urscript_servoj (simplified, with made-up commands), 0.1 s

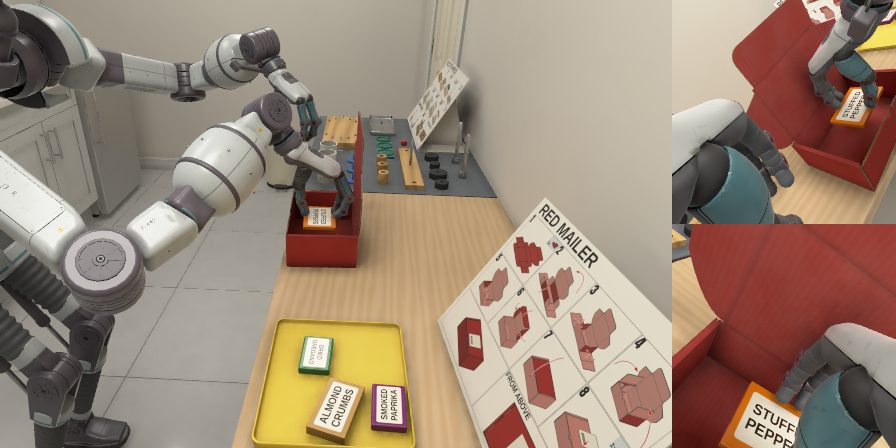R joints 83 23 -55 103 30 -94 52, 780 10 954, -1 -1 -100, 100 6 -1, 51, tips 20 23 153, 30 92 155, 6 97 154. L joints 78 60 -39 118 69 -71 15, 698 244 1055, 8 -5 -100, -84 53 -10, 30, tips 21 -33 153, 29 -83 155, 6 -83 155. Torso joints 442. Base. Camera 847 -1011 1460, -3 88 -47, 100 4 3
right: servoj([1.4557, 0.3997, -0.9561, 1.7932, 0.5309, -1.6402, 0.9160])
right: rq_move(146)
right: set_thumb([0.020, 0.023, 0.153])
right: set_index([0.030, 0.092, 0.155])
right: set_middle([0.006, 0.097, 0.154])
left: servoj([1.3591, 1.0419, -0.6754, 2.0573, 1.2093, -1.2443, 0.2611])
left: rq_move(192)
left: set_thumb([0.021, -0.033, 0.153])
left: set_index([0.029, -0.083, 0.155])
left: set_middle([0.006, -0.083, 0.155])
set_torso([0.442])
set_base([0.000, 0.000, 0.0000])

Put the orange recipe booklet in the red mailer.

right: servoj([1.4069, 0.3837, -0.9826, 1.7608, 0.4742, -1.5773, 0.9256])
right: rq_move(177)
right: set_thumb([0.023, 0.048, 0.147])
right: set_index([0.030, 0.075, 0.151])
right: set_middle([0.006, 0.089, 0.153])
left: servoj([1.3590, 1.0419, -0.6749, 2.0587, 1.2093, -1.2438, 0.2623])
left: set_thumb([0.021, -0.032, 0.153])
set_base([0.000, 0.000, 0.0001])
